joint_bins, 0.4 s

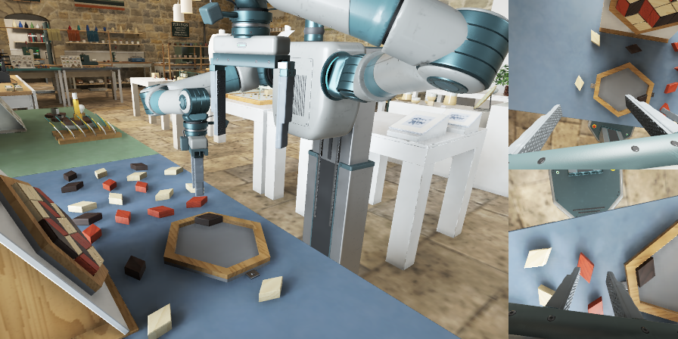R joints 75 17 -84 117 -103 97 -68, 465 6 65, 0 1 -100, 23 97 1, 53. L joints 108 64 -83 112 -74 107 -105, 507 381 316, 0 -1 -100, 40 -92 1, 128. Torso joints 730. Base. Camera 807 902 458, -49 -81 -33, -86 51 2

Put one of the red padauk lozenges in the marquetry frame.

125 132 127 130 125 126 133 105 128 128 128 128 128 128 128 255 128 128 128 128
